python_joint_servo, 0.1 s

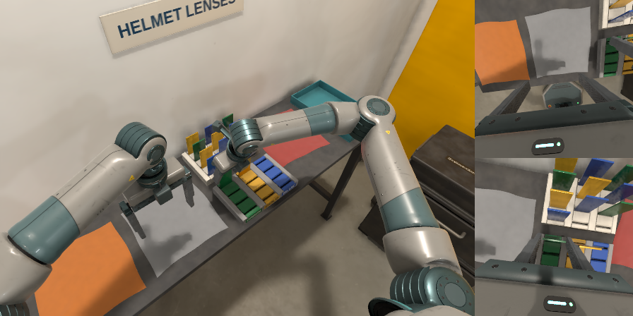R joints 102 42 -94 111 -100 83 -111, 652 -203 87, 34 0 -94, 0 -100 0, 65. L joints 109 20 -87 94 -72 98 -104, 577 41 188, 0 0 -100, 0 -100 0, 128. Torso joints 564. Base. Camera 195 137 829, 50 -42 -76, -64 -77 1
right.servo_j([1.773, 0.734, -1.642, 1.931, -1.740, 1.451, -1.935])
right.gripper.move(0.065)
left.servo_j([1.900, 0.352, -1.523, 1.646, -1.251, 1.704, -1.819])
left.gripper.move(0.128)
torso.move(0.564)
base.move(0.000, 0.000, 0.000)

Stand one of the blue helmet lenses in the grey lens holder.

right.servo_j([1.799, 0.732, -1.627, 1.921, -1.709, 1.473, -1.948])
